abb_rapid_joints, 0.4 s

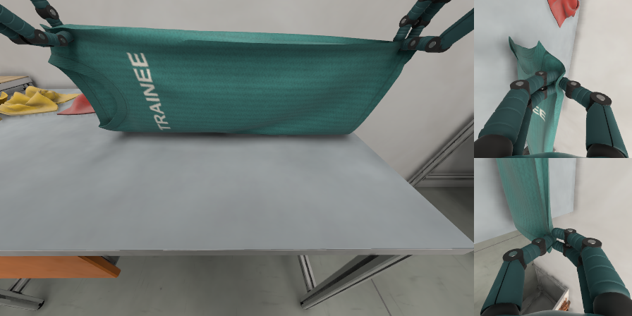R joints 39 65 -18 121 44 -78 47, 545 -307 388, 75 2 -66, 66 0 75, 0, tips 0 -8 144, 12 6 146, -12 5 147. L joints 39 66 -18 122 -136 78 49, 540 313 393, 75 0 -66, 66 1 75, 0, tips 0 16 143, 12 1 144, -12 2 144. Torso joints 485. Base. Head 0 40. Camera 193 0 406, 76 0 -64, 0 -100 0
T_ROB_R: MoveAbsJ [39.4,64.5,-17.6,120.9,43.7,-78.0,47.2], vmax, fine, tool0;
T_ROB_R: g_MoveTo 0.0;
T_ROB_R: Set_thumb [0.0,-7.8,144.4];
T_ROB_R: Set_index [11.5,6.2,145.5];
T_ROB_R: Set_middle [-11.5,5.2,146.5];
T_ROB_L: MoveAbsJ [39.5,66.5,-18.0,121.8,-135.8,78.0,48.9], vmax, fine, tool0;
T_ROB_L: g_MoveTo 0.0;
T_ROB_L: Set_thumb [0.0,16.3,143.5];
T_ROB_L: Set_index [11.5,1.4,144.3];
T_ROB_L: Set_middle [-11.5,2.2,144.5];
Set_torso [484.5];
Set_base [0.0,0.0,0.0];
Set_head [0.0,40.1];

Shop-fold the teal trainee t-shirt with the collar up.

T_ROB_R: MoveAbsJ [34.9,65.8,-16.9,124.7,44.6,-78.9,48.8], vmax, fine, tool0;
T_ROB_R: Set_thumb [0.0,16.6,129.8];
T_ROB_R: Set_index [11.5,-11.6,136.3];
T_ROB_R: Set_middle [-11.5,-15.3,135.8];
T_ROB_L: MoveAbsJ [35.0,67.7,-17.4,125.8,-135.2,79.0,51.0], vmax, fine, tool0;
T_ROB_L: Set_thumb [0.0,-5.2,133.0];
T_ROB_L: Set_index [11.5,17.0,135.4];
T_ROB_L: Set_middle [-11.5,18.1,134.8];
Set_head [0.0,40.0];
